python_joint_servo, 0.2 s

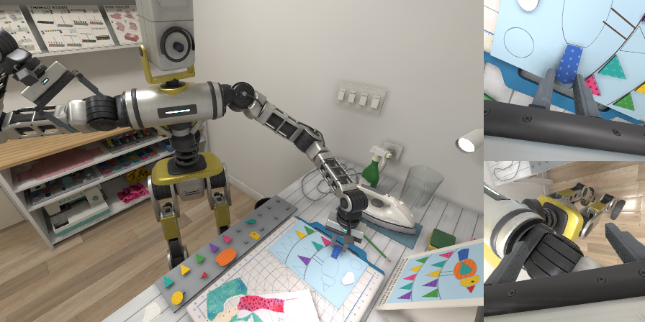R joints 137 96 -72 134 -16 105 -139, 127 -242 1264, -8 55 -83, 48 -71 -52, 110. L joints 28 53 -35 70 60 -79 -46, 434 454 797, 0 0 -100, -75 -66 0, 27. Torso joints 476. Base. Camera 832 -7 1489, -81 24 -54, 29 96 -2
right.servo_j([2.390, 1.672, -1.263, 2.344, -0.279, 1.840, -2.424])
right.gripper.move(0.110)
left.servo_j([0.494, 0.921, -0.609, 1.224, 1.042, -1.381, -0.798])
left.gripper.move(0.027)
torso.move(0.476)
base.move(0.000, 0.000, 0.000)

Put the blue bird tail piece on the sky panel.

left.servo_j([0.493, 0.920, -0.609, 1.222, 1.041, -1.379, -0.799])
left.gripper.move(0.042)
